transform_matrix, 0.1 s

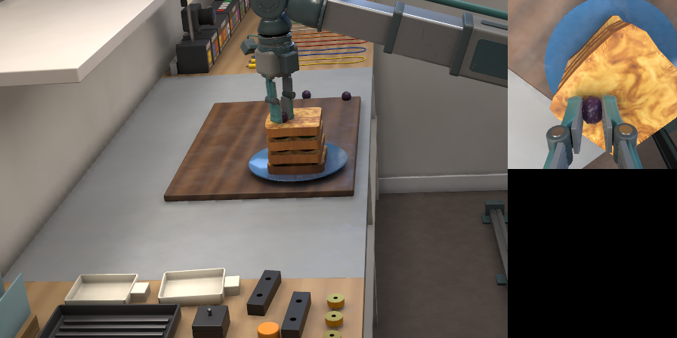R 686 -33 991, 0 0 -100, -68 -73 0, 17. Base. Camera 446 1508 1538, 18 -90 -39, -98 -15 -10
matrix: 0.731 -0.682 0.000 0.686 -0.682 -0.731 -0.004 -0.033 0.002 0.003 -1.000 0.991; gripper: 0.017
base: 0.000 0.000 0.000

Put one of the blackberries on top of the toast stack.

matrix: 0.732 -0.682 0.000 0.687 -0.682 -0.732 -0.002 -0.033 0.002 0.002 -1.000 0.991; gripper: 0.040
